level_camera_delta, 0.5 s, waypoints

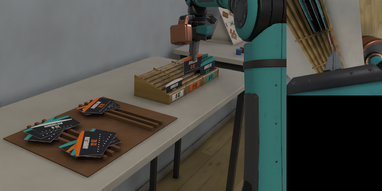R 192 308 1262, -1 100 0, 78 1 -62, 0. Camera 430, 1 34 94, 100 -2 0

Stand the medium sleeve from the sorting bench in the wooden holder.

R499517505500492499501
